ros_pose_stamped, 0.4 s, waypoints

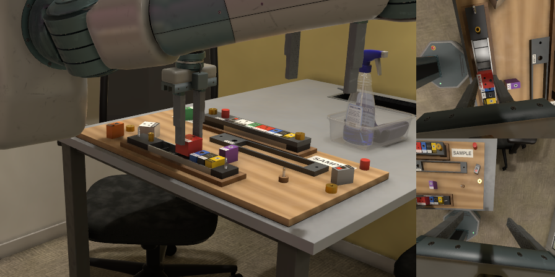R 483 -310 289, 0 0 -100, 0 -100 0, 128. L 457 50 88, 0 0 -100, 99 11 0, 44. Camera -299 -988 497, 59 75 -30, 79 -61 2
right_pose: {position: {x: 0.4832, y: -0.3099, z: 0.2886}, orientation: {x: -1.000, y: 0.000, z: 0.001, w: 0.000}}
right_gripper: {position: 0.1280}
left_pose: {position: {x: 0.4574, y: 0.0500, z: 0.0882}, orientation: {x: 0.667, y: 0.745, z: 0.000, w: 0.001}}
left_gripper: {position: 0.0436}

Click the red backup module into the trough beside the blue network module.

right_pose: {position: {x: 0.4832, y: -0.3090, z: 0.2888}, orientation: {x: -1.000, y: 0.000, z: 0.000, w: 0.000}}
left_pose: {position: {x: 0.4574, y: 0.0497, z: 0.0630}, orientation: {x: 0.664, y: 0.748, z: -0.001, w: 0.004}}
left_gripper: {position: 0.0338}
